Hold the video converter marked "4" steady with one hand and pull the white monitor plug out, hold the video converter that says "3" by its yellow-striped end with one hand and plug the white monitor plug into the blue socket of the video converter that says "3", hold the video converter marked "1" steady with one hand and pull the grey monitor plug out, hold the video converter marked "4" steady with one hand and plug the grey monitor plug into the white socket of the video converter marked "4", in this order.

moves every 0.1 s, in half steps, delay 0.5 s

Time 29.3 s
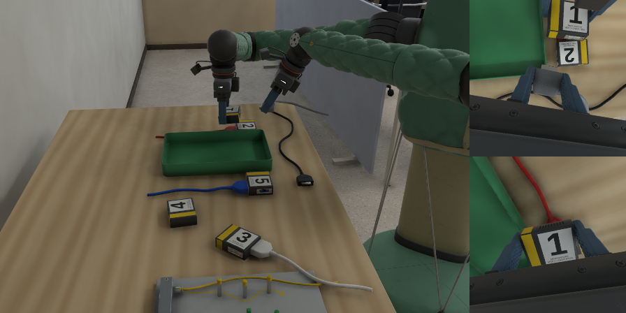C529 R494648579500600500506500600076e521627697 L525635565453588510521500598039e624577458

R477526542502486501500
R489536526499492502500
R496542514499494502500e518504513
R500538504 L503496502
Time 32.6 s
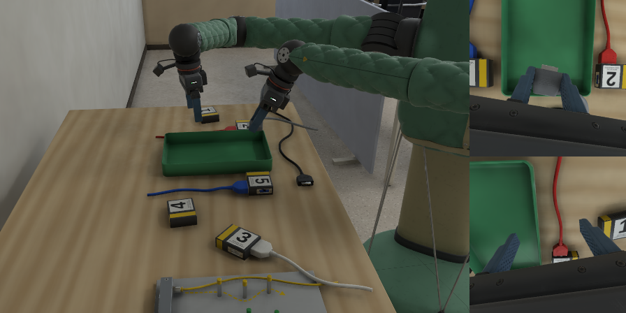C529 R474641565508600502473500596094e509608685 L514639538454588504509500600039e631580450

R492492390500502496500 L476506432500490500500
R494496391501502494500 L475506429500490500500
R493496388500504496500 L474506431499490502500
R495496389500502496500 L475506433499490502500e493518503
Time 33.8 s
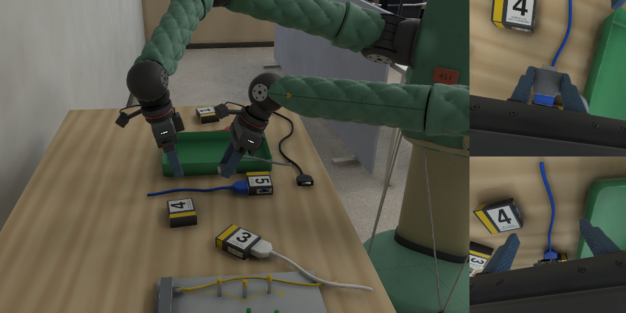C529 R468642492522597505478500597094e492556610 L495646492454588494486500599039e637586444

R501508487 L500498493500498500500
R503504495 L502496497500498500500
hold
hold
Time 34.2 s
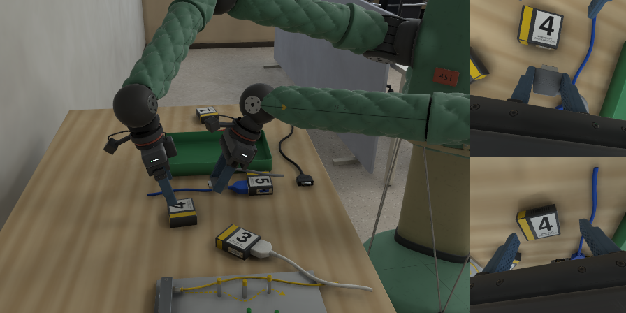C529 R466648473525597506479500598094e495556587 L491648480454588491481500598039e636588445

hold
L502496501
hold
R502494504
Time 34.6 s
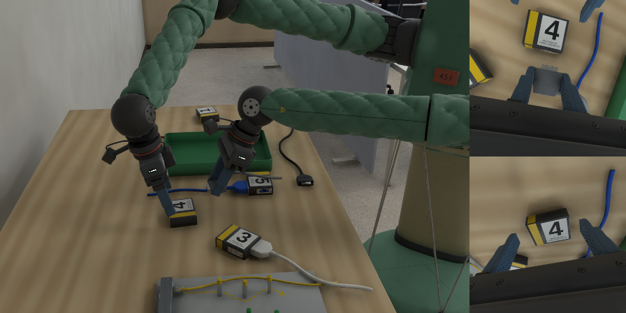C529 R466650470525597506480499598094e495558581 L490648478454588490479500598039e636589445

hold
L502496501
R502496501
hold
hold
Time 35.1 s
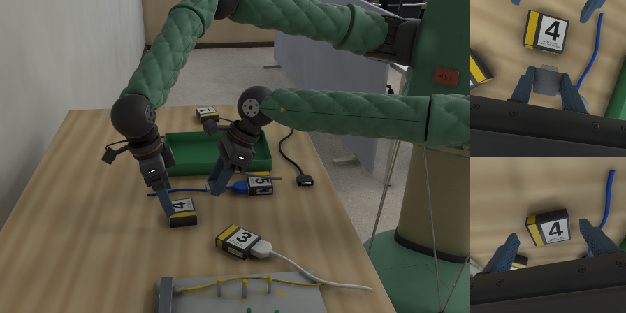C529 R466650470525597506480500598094e495558582 L490648478454588490480500598039e636589445

R504500500 L499500502
R506508501 L493504500
R510522503 L489518498498502499500e476518520
R511534505 L486530496
R512534503 L486534496
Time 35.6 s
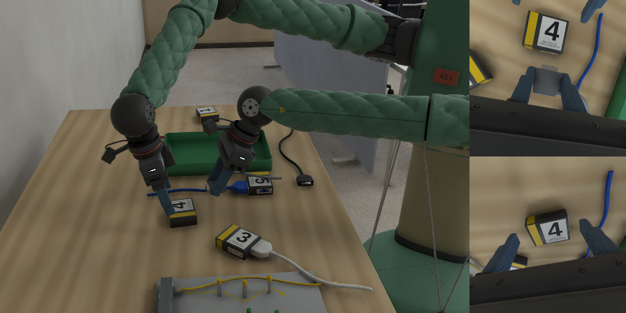C529 R466650470525597506480500598094e495558582 L490648478454588490480500598039e636589445

R511530502e499522474 L488534497
R510518503e501516475 L492526498
R508506502e501514475 L496518500
R503500502e502516478 L500508500
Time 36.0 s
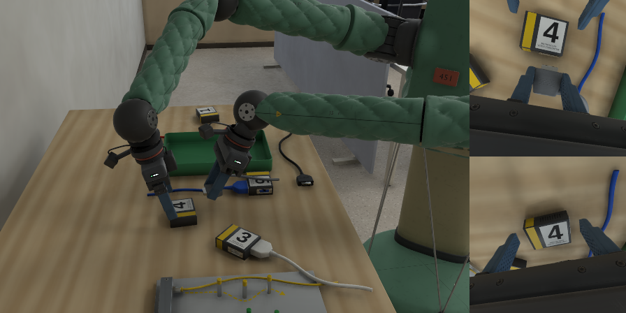C529 R467654470525597506480499598094e495559582 L487652478454588490480501598039e634590446

hold
hold
R503496499500500500468
hold
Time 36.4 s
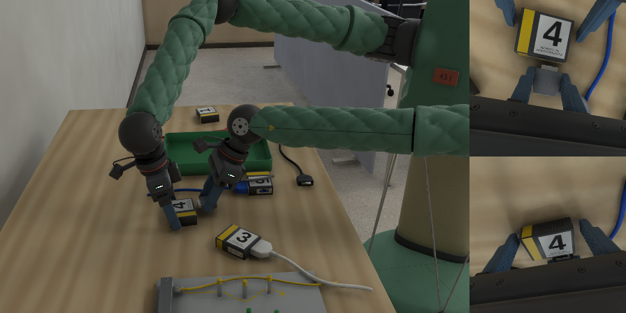C529 R468660471525597506480500598094e494561581 L484659477455589490481501598039e631594448

R503494502
L502496501
hold
hold
hold
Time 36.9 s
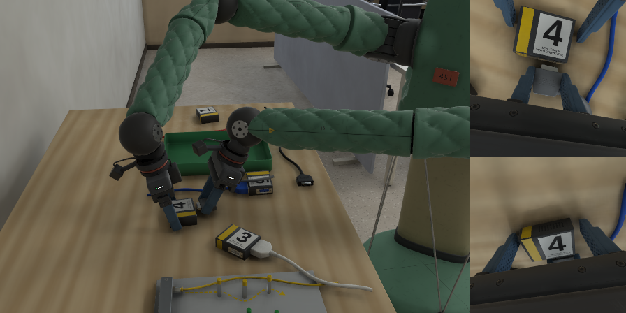C529 R468661470525597506480500598094e494561580 L484660477454589491481500598039e631596449

hold
R503496499 L503498499
R504496498
hold
L504496500
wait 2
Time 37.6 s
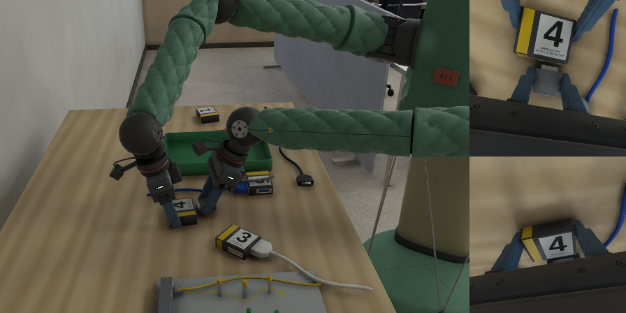C529 R469661471525597506480500598076e494561581 L484660477455589490480501598039e631595449

L501496498
L499498497
L497498498
L496496500
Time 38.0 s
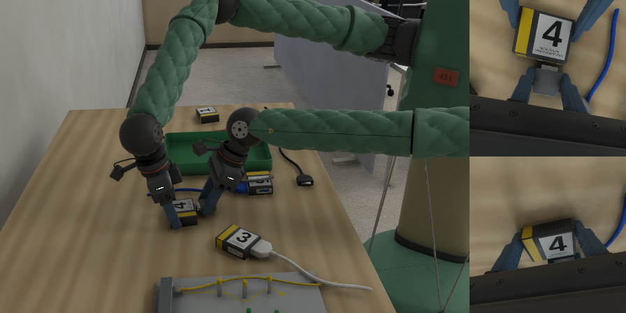C529 R469661470525597506480500598076e495561580 L484660477455589491480500598039e631596449

R503494502 L497496501
L498496499
L497496498499500502500
R506496501499500497500 L497498498
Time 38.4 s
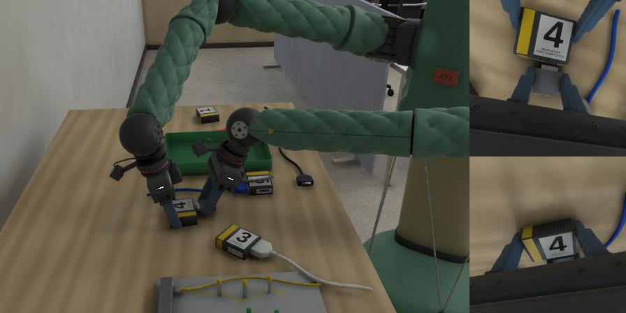C529 R469661470525597506480500598076e494561580 L484660477455589491480500598039e631596449

R506496501 L498498499
hold
hold
R508496502501502498500 L496498500
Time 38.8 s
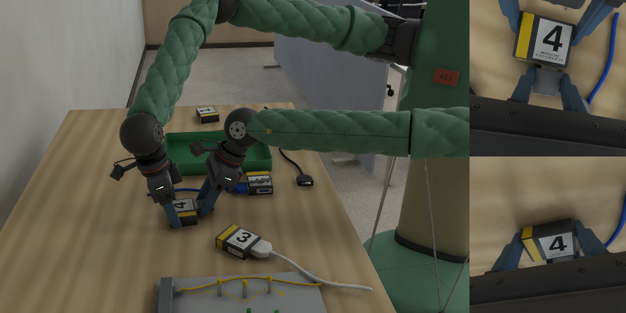C529 R469661470525597505480500598076e494561580 L483660477454589491481500598039e630596450

R510496503 L492498498500500504500
R512496503502502497500 L489498498
R515496502 L489500495
hold
R512496503500502496500
